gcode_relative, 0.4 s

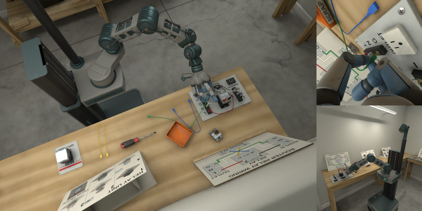R 538 -371 918, -4 -79 -62, 100 0 -8, 1, tips 0 -10 157, -24 0 98, 0 10 155, -126 0 136. Base. Camera 193 -740 1996, 8 38 -92, 92 -38 -7

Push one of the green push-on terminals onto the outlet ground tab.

G91 G1 X0.4 Y0.3 Z-3.5 A0.0 B0.0 C0.0 S0.0
